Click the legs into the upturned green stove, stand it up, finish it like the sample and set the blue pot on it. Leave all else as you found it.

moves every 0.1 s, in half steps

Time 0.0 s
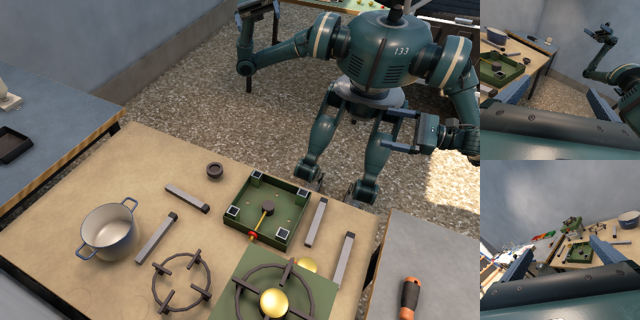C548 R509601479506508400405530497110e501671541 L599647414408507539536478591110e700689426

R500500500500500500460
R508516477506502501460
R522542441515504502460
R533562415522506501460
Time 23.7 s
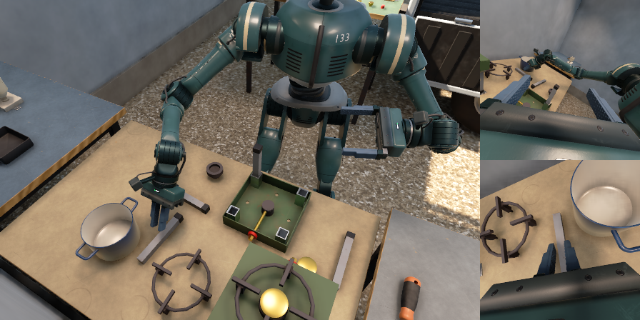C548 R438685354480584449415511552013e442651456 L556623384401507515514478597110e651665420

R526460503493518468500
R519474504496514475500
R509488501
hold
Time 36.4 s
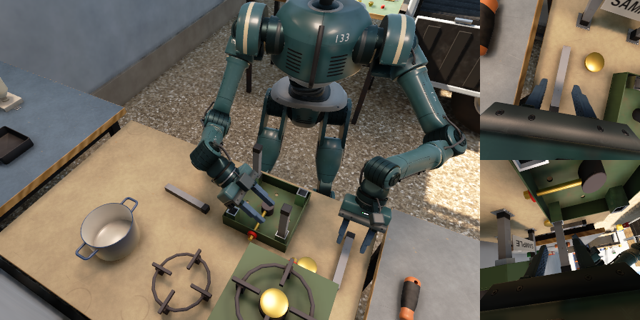C548 R513670355571559462547500588048e474670444 L564685338480590461411500545049e637652399

L485562482498500503500
L488552484
L492544486
L494536490
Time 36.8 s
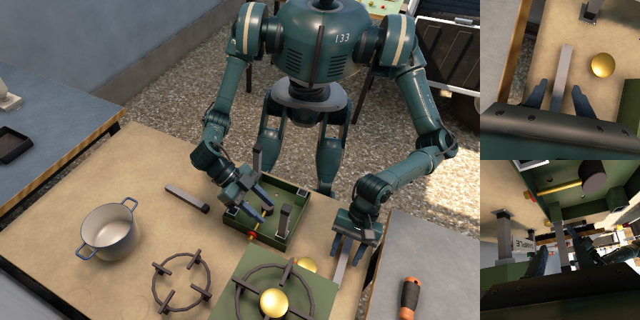C548 R513670355571559462547500588048e474670444 L562694334479589460411499545049e634655401

L497522494
L498508499
hold
L500500500498500499460
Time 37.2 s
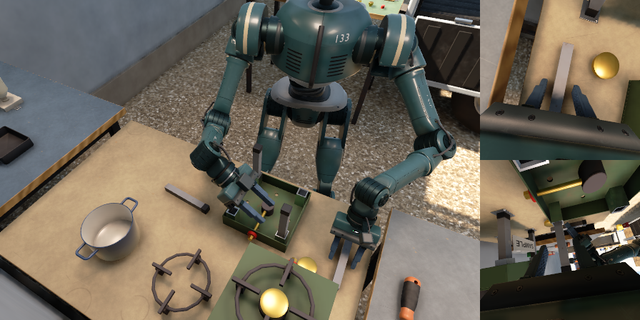C548 R513670355571559462547500588048e474670444 L561697334479589460411499545049e633656401

L500500500500500500460
L500500500500500500460
L500500500500500500462
hold
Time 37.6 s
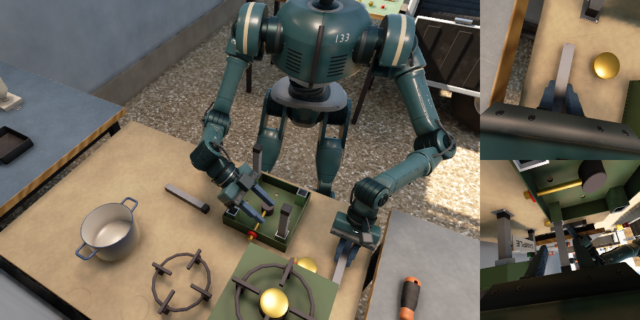C548 R513670355571559462547500588048e474670444 L562697334479589459411499545020e633656401

hold
hold
hold
L498462503503498502500
L495428509506496506500
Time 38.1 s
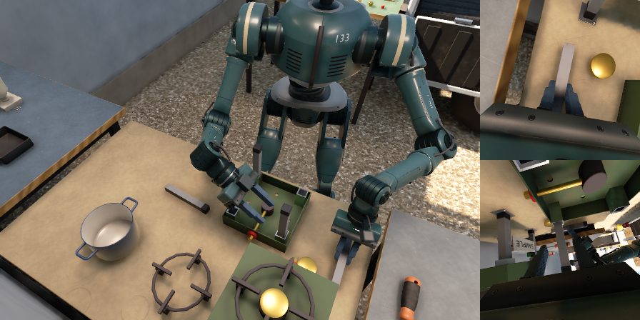C548 R513670355571559462547500588048e474670444 L561692334478589460410498544019e634656401

L489420515509490512500
L484438523516486516500
L482450527521482519500
L480458530524482523500
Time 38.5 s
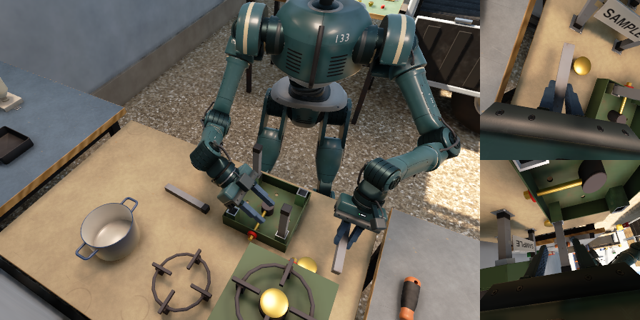C548 R513670355572559462547500588048e474670444 L558680339471591469407482533019e633652398

L478464534525480521500
L480466535526480519500
L480468535527480518500e486508501
L481472533529480519500
